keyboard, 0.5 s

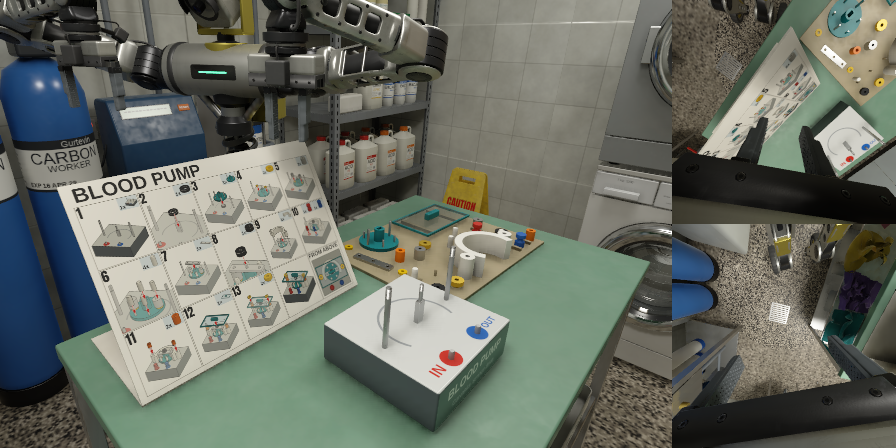R -505 126 918, 0 100 0, 96 0 -29, 110. L -77 140 697, -1 100 0, 96 0 -29, 42. Base. Camera 440, 0 40 92, 100 -1 0

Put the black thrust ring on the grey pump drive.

L> d110 f41 w31
